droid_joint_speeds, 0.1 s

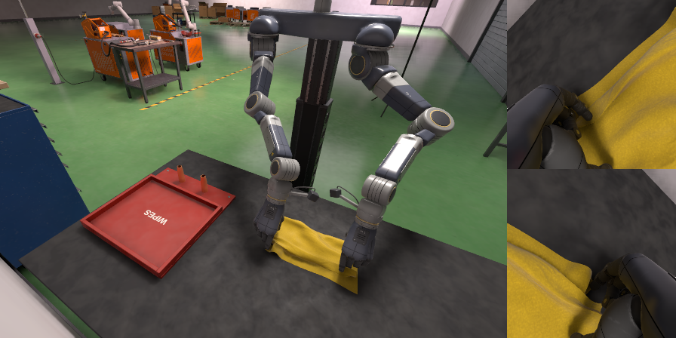R joints -30 63 -45 14 21 -55 50, 601 120 22, -20 0 -98, 98 -1 -20, 40, tips 15 9 124, 15 84 126, 6 44 74, -10 40 66, -22 39 60. L joints 57 64 -100 65 60 -45 19, 560 342 23, -18 1 -98, -98 1 18, 40, tips 15 -9 124, 15 -85 125, 6 -43 74, -10 -40 66, -21 -39 60. Torso joints 651. Base. Camera 1064 283 654, -71 -37 -59, -48 88 3

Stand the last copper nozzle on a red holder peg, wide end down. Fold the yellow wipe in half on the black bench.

[0.22, -0.17, -0.04, 0.39, -0.07, -0.14, 0.02, 0.59, 0.000, 0.000, 0.000, 0.000, 0.000, 0.000, 0.000, 0.000, 0.000, 0.000, 0.000, 0.000, 0.000, 0.000, 0.000, 0.00, 0.00, 0.00, 0.00, 0.00, 0.00, 0.00, 0.59, 0.000, 0.000, 0.000, 0.000, 0.000, 0.000, 0.000, 0.000, 0.000, 0.000, 0.000, 0.000, 0.000, 0.000, 0.000, 0.000, 0.000, 0.000, 0.00]
